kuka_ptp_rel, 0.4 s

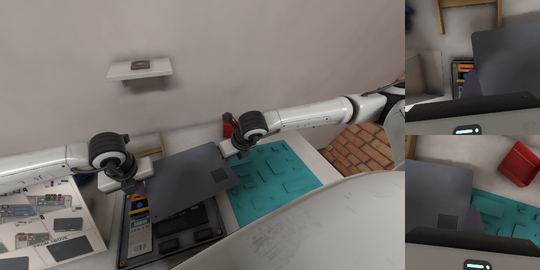R joints 82 65 -103 129 -121 72 71, 398 -263 872, 26 -2 -97, -1 -100 2, 0. L joints 85 27 -101 110 -103 80 -94, 401 81 876, 7 3 -100, 1 -100 -3, 0. Torso joints 399. Base. Head -24 47. Camera 145 -34 1368, 62 -28 -73, -41 -91 0

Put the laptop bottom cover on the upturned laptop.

R: PTP_REL {A1 -0.15, A2 -0.22, A3 0.00, A4 -0.67, A5 0.18, A6 -0.37, A7 -0.37}
L: PTP_REL {A1 -0.09, A2 -0.16, A3 -0.05, A4 -0.51, A5 0.10, A6 -0.02, A7 -0.36}
SET_base({forward -46.2, left -4.0, turn_left 10.38})
